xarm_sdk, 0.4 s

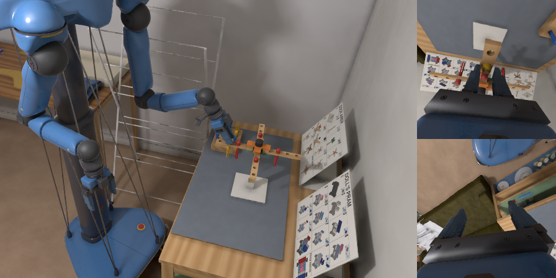R 224 -236 973, 14 -2 -99, 14 99 0, 94. L 519 249 1058, 51 13 -85, -25 97 0, 30. Base. Camera 927 -877 2004, -32 71 -63, 88 46 7
right.set_servo_cartesian([224.2, -236.1, 973.1, -179.9, 7.9, 171.9])
right.set_gripper_position(850)
left.set_servo_cartesian([518.7, 249.3, 1058.4, -179.9, 32.0, -165.2])
left.set_gripper_position(267)
base.move(0.0, 0.0, 0.0)

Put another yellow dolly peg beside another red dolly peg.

right.set_servo_cartesian([224.8, -235.9, 972.8, -179.9, 7.9, 171.9])
left.set_servo_cartesian([507.4, 278.4, 1097.6, -179.7, 31.0, -165.1])
base.move(0.0, 0.1, 0.0)
